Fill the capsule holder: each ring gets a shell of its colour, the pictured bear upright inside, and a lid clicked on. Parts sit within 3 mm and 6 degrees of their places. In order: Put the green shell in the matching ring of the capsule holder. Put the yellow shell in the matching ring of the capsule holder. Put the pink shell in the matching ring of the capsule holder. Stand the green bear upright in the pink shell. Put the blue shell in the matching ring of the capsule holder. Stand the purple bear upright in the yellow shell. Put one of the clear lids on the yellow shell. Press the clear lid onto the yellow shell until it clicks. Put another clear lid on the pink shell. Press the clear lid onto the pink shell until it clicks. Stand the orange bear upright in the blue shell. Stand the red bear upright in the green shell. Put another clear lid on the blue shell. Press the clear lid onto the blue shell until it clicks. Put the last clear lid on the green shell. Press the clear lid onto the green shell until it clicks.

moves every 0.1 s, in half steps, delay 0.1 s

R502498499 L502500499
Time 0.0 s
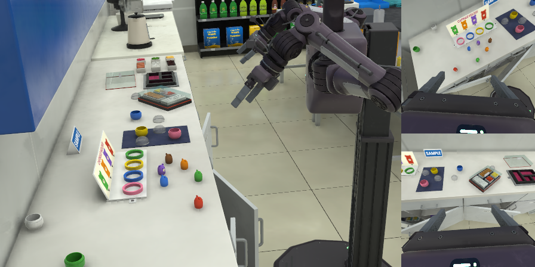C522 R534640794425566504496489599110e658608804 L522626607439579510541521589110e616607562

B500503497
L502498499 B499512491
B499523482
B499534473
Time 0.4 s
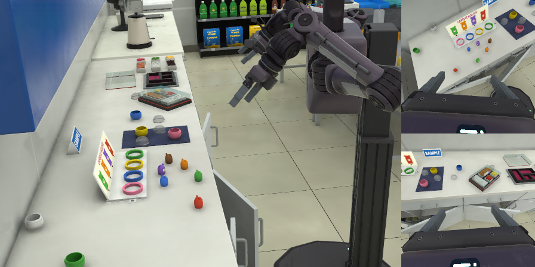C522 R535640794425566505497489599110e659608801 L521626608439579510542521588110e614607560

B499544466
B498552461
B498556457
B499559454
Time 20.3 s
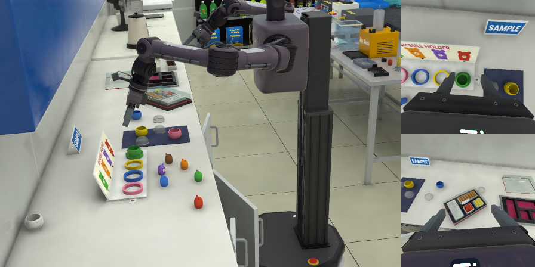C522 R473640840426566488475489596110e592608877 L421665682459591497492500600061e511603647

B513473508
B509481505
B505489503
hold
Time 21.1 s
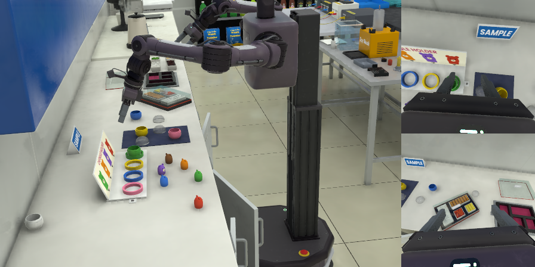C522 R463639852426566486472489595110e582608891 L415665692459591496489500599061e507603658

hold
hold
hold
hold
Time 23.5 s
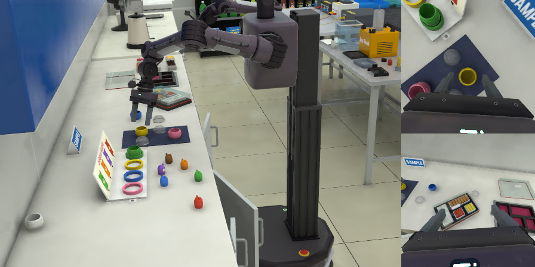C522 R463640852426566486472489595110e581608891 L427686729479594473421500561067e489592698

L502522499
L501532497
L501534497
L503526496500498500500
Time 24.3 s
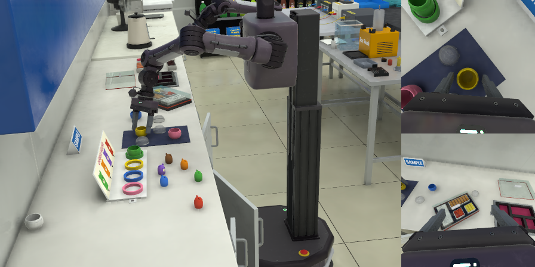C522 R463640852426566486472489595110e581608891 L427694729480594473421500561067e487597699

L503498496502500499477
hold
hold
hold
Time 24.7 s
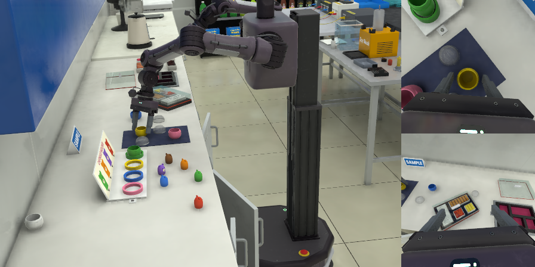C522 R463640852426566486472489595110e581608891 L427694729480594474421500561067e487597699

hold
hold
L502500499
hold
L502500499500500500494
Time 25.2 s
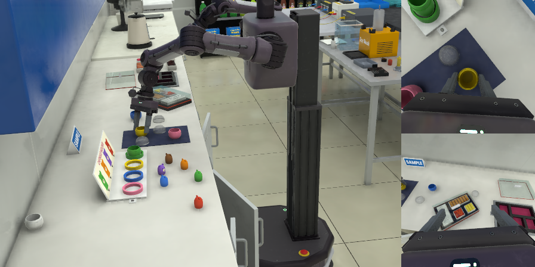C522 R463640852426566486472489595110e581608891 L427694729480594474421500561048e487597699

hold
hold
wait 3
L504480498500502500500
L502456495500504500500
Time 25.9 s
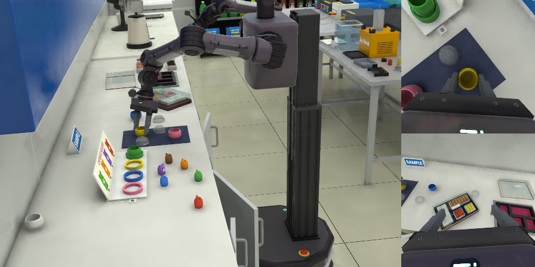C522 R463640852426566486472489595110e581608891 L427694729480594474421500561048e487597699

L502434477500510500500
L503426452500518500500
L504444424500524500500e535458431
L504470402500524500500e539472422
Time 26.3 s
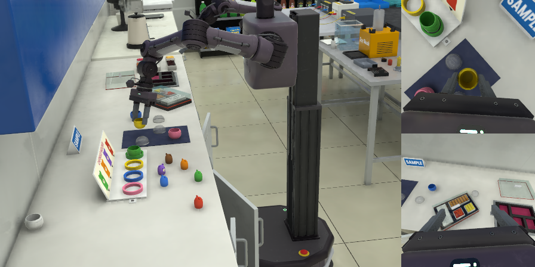C522 R462640852426566486472489595110e581608891 L427684726479594475424500565048e491590692

L503486391500522500500e542486419
L503494391500522500500e544496422
L503496394500524500500e546510421
L503498394500524500500e546520423
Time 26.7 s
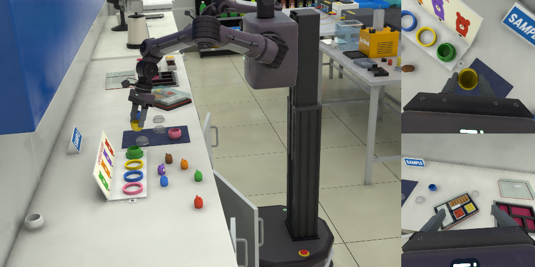C522 R462640852426566486472489595110e581608891 L427678701474594480439500579048e501585674

L503498391500522500500e548530427
L503500391500524500500e549534433
L504504393500524500500e547536443
L503512395498522501500e542534454
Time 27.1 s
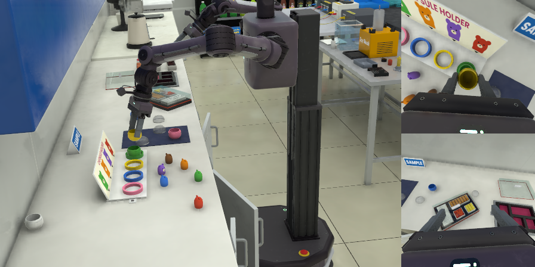C522 R463640852426566486472489595110e582608891 L427677678471595485455500589048e512591657

L505530412498522501500e530534467
L503542434500520500500e519540475
L502542463500512500500e507530487
L502532486
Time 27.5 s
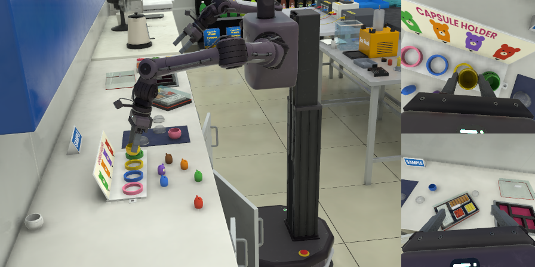C522 R463640852426566486472489595110e581608891 L428684658469595490470500595048e519599649

L501518497
L503508501
hold
hold
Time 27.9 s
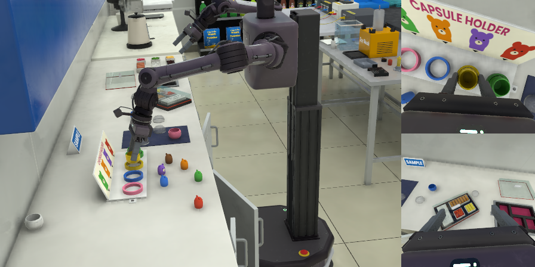C522 R462640852426566486472489595110e581608891 L428689656469594490472500596048e519602648

hold
L503510501
L504520503
L503520501
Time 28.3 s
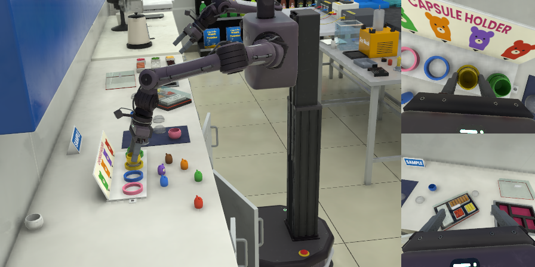C522 R463640852426566486472489595110e581608891 L428691656469594490471500596048e519602648

L503512501
L503506501
hold
hold
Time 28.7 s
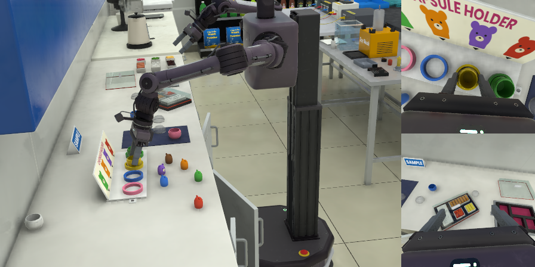C522 R463640852426566486472489595110e581608891 L428693657469594490471500596048e519603648

hold
L502500499500500500513
hold
hold
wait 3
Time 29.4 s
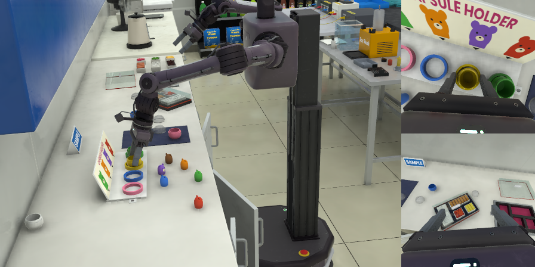C522 R463640852426566486472489595110e581608891 L428693656469594490471500596060e519603648

hold
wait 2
L503482501
L504464504500502500500
L513450522500506500500
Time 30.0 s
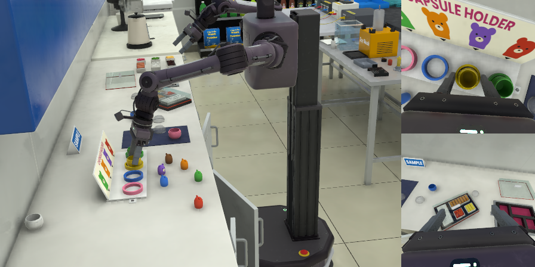C522 R462640852426566486472489595110e581608891 L428691657468594490472500596061e519603648

L524448544500510500506
L536462567500512500500
L546480582500512500500
L548490588500512500500
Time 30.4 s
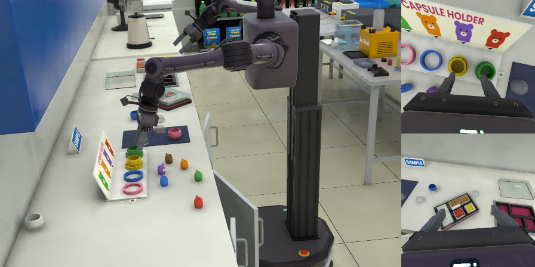C522 R463640852426566486472489595110e581608891 L434682668468594493479500598061e523600647

L548494590502512499500e499490503
L549496589502512499500e493486508
L549496589500512500500
L549496589500512500500
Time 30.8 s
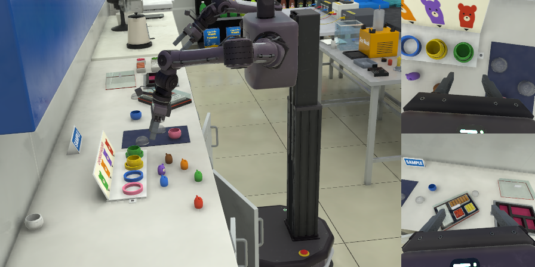C522 R463640852426566486472489595110e581608891 L445681688467594496488500599067e524598646

L548496590502512499500
L548498588501512497500
L548502586501512497500
L543510577502512499500e467488528
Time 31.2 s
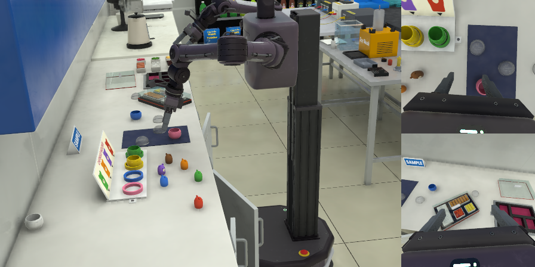C522 R463640852426566486472489595110e581608891 L455680708468595499497500600067e520596650

L536518563500510500500
L522522538
L511522517
L504512504
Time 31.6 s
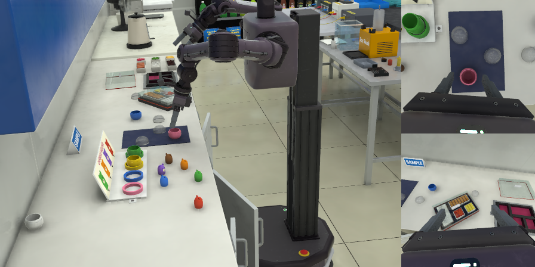C522 R463640852426566486472489595110e581608891 L461685720468595500503501600067e513595655

hold
hold
hold
L504510498
L503524496
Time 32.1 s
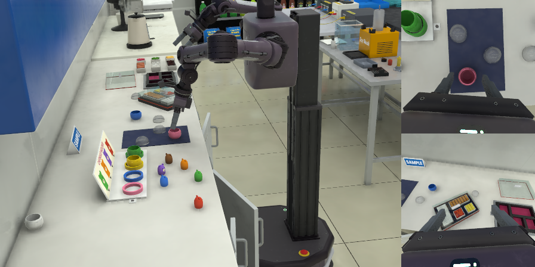C522 R463640852426566486472489595110e581608891 L461686720468595501503500600067e512595656

L501532497
L502534499
L502526499
L502516499
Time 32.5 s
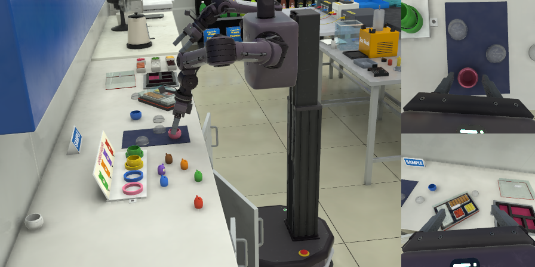C522 R463640852426566486472489595110e581608891 L461691720468595501503500600067e510598656

hold
L504502498
L504500498500502500478
hold
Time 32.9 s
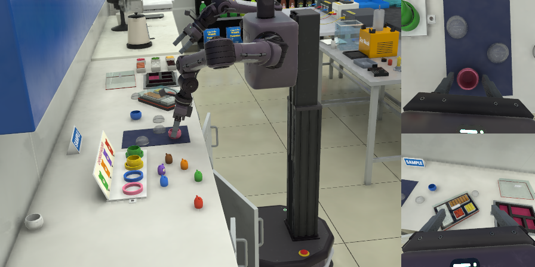C522 R463640852426566486472489595110e581608891 L461694720468595501503500600067e510600656

L502498499
hold
hold
hold
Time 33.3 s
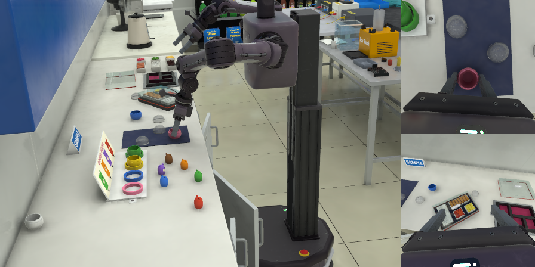C522 R463640852426566486472489595110e581608891 L461694720468595501504500600050e510600656

hold
L502500499501500502494
hold
hold
L503480496
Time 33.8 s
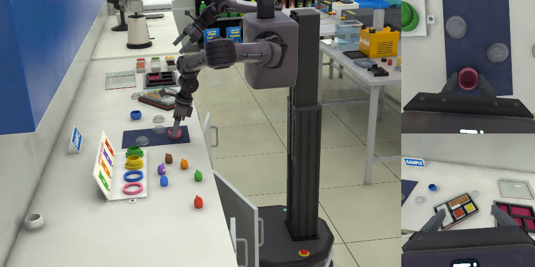C522 R463640852426566486472489595110e581608891 L461694720467594501504500600048e510600656

L500460491500498500500
L494440470500494500500e529474483
L487432444500488500500e545474473
L482448420500486500500e551490468
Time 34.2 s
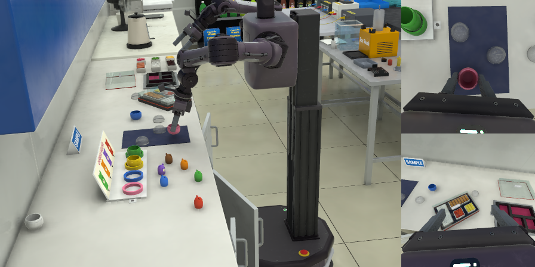C522 R462640852426566486472489595110e581608891 L460687717467594500502500600048e514597654

L477470404500486500500
L473488397500484500500
L472498395500484500500
L473502397500486500500
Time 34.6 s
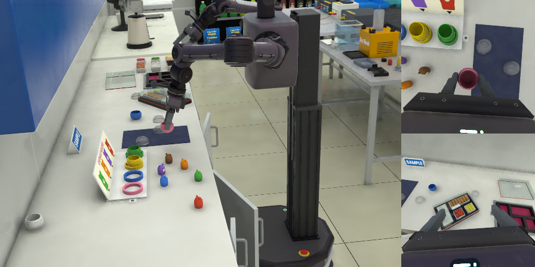C522 R463640852426566486472489595110e581608891 L455679697468595497490500600048e526597646

L476504398500486500500
L476504398498484501500e521508489
L474502399498484501500e515500495
L474500399498484501500
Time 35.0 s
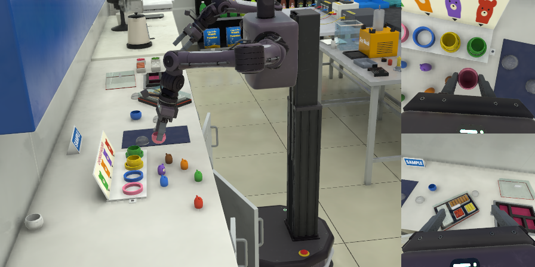C522 R463640852426566486472489595110e581608891 L449680674469595494479500598048e533601642

L476502398498484501500
L474502399498486501500
L474502399500486500500
L474502399500484500500
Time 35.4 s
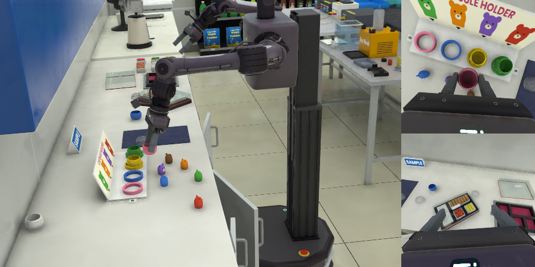C522 R463640852426566486472489595110e581608891 L443681652469595490468500595048e534602641

L475502401498484501500
L475504401498486501500e469496513
L476506403499486503500e461502515
L478514412499486503500e459516516
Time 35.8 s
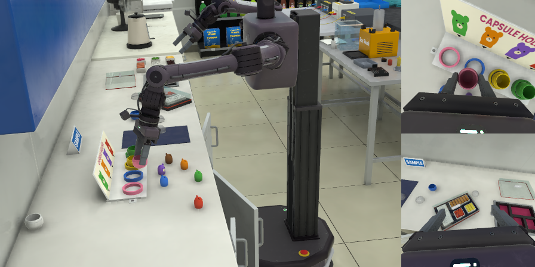C522 R463640852426566486472489595110e581608891 L437682629471595486457500590048e530602643

L484522428498490501500
L490524454
L495522478500498500500
L501516493
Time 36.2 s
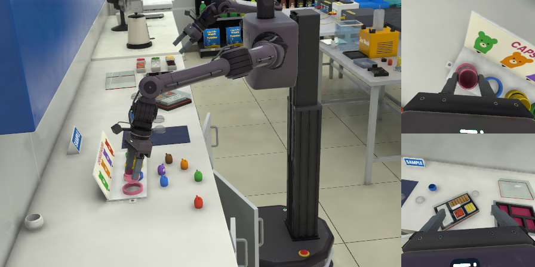C522 R462640852426566486472489595110e581608891 L432687613472595484451500587048e522605646

L501506502
hold
hold
hold
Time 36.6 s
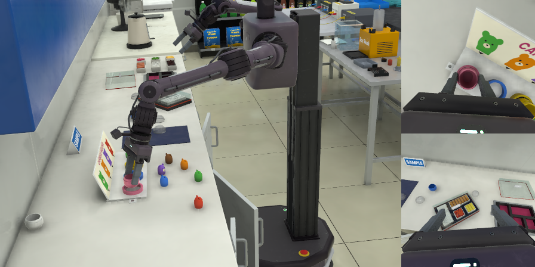C522 R463640852426566486472489595110e581608891 L432689612472595484450500587048e521607647

L503500501
hold
L503508501
L504518503498500501500
L502520504
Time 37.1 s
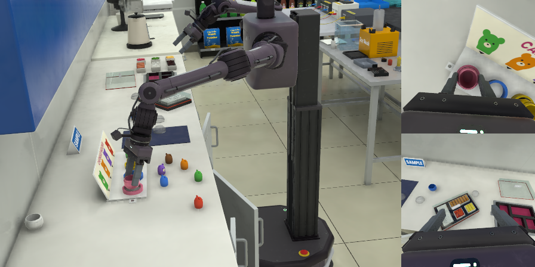C522 R463640852426566486472489595110e581608891 L432690612472595484450500587048e521607647

L503514501
hold
hold
hold
L503500501500500500513
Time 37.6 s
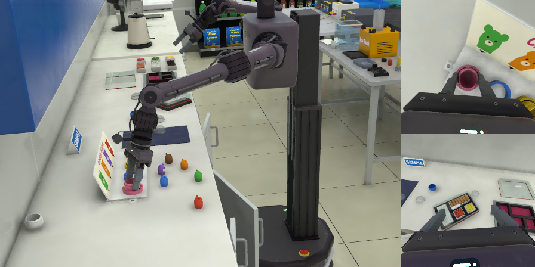C522 R463640852426566486472489595110e581608891 L432693612471594483450500587048e521608646

hold
hold
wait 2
L501498502
hold
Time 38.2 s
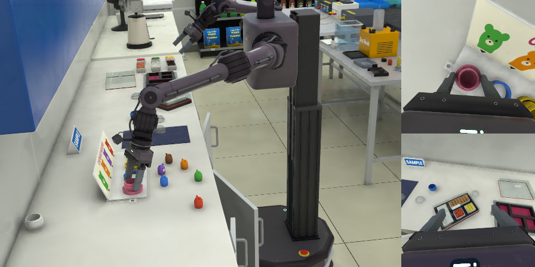C522 R463640852426566486472489595110e581608891 L432694612472594483450500587061e521609646

hold
hold
hold
L502496504
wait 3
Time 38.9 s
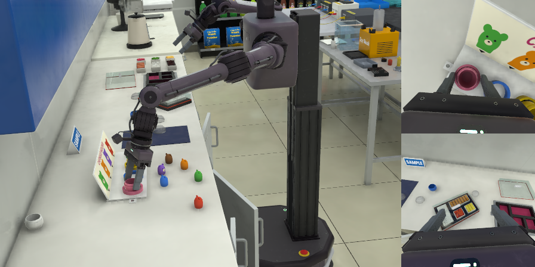C522 R463640852426566486472489595110e581608891 L432693613472594483450500587061e521608646

L505480502
L515462504500502500500
L542450512501504502500
L571448520499506503478
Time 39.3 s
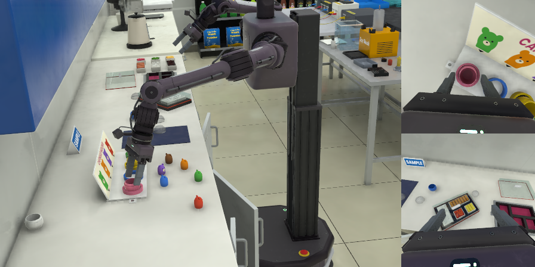C522 R462640852426566486472489595110e581608891 L434688613471594484451500587061e523607645

L590458524499508503500
L599474528499508503500
L602486529499508503500
L600492530500508500500
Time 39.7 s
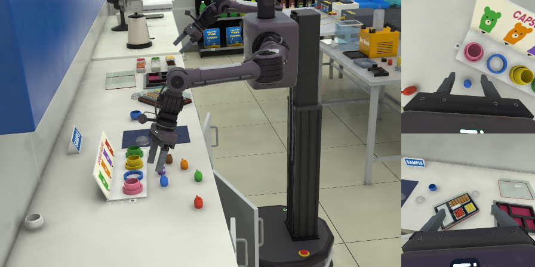C522 R463640852426566486472489595110e581608891 L454680619468593484456500590060e546608637

L602496529500508500500
L600500530499508503500
L592508528499508503500
L576516522500506500500e576528518
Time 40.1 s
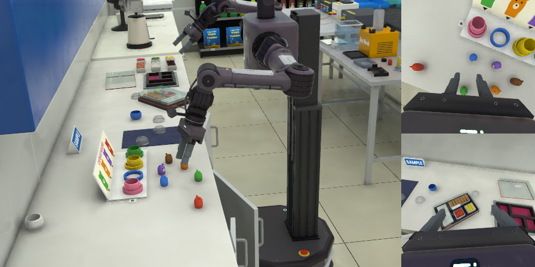C522 R462640852426566486472489595110e581608891 L473680624465593485461500592039e570621636

L550522515500504500500e552506514
L524522508e526494507
L508514503e510492502
hold
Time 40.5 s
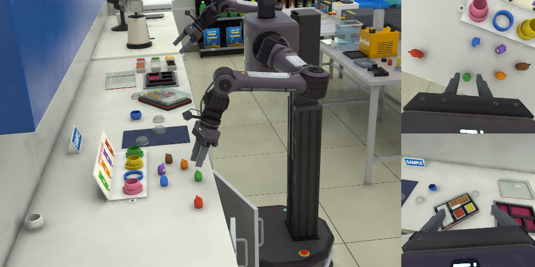C522 R463640852426566486472489595110e581608891 L485684627464592486464500593039e582624639

L503498501
hold
hold
hold
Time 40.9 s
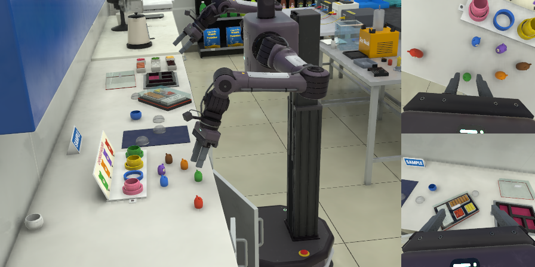C522 R463640852426566486472489595110e581608891 L485685627464592486464500593039e583623639

L503514501
L503530501
L503532501
L503522501
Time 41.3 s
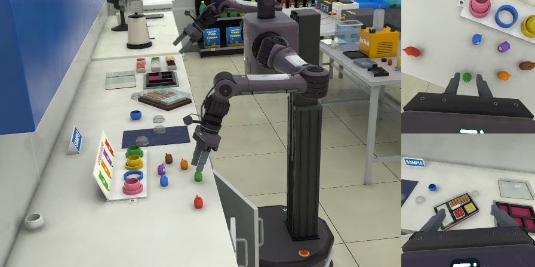C522 R463640852426566486472489595110e581608891 L485689627464592486464500593039e583623640

L503512501
hold
hold
L503498501500500500480
hold
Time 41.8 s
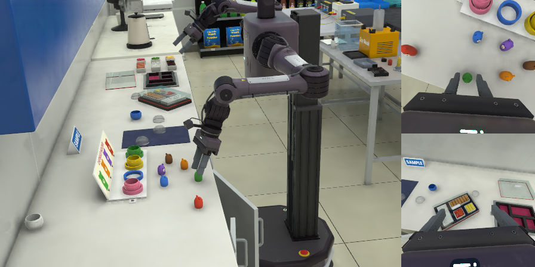C522 R463640852426566486472489595110e581608891 L485691627464592486464500593039e583623640

hold
hold
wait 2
L500498500500500500494
hold
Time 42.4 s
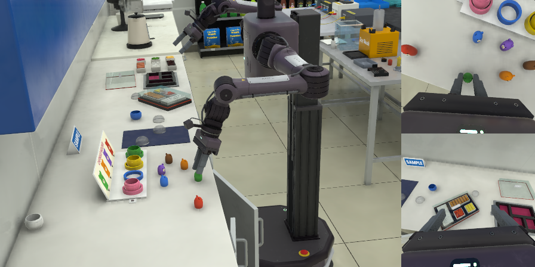C522 R463640852426566486472489595110e581608891 L485691627464592486464500593024e583623640

L503498501
hold
hold
L497480499
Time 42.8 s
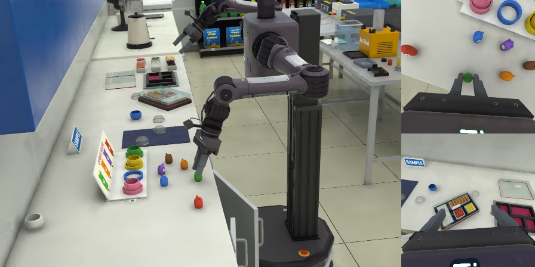C522 R463640852426566486472489595110e581608891 L485691627465593486464500593023e583623640

L487462497500502500500
L462448492500508500500
L434442484500512500500
L415454478500512500500
